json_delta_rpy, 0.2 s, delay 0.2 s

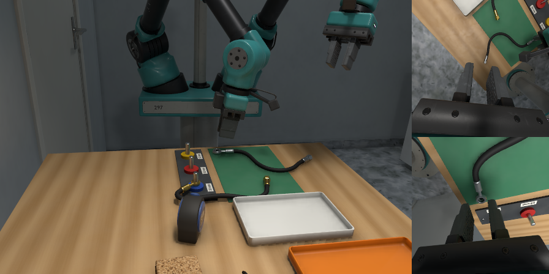R 619 45 65, 0 -18 -98, 100 2 0, 26. L 694 279 257, 30 -29 -91, -69 -72 0, 24. Camera 1470 -59 387, -93 6 -37, 5 100 2

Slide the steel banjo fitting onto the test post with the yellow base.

{"right": {"position": {"x": -0.8, "y": 8.4, "z": -19.3}, "rotation": {"roll": 0.3, "pitch": 0.4, "yaw": 0.1}}, "left": {"position": {"x": 0.0, "y": -0.1, "z": 0.0}}}
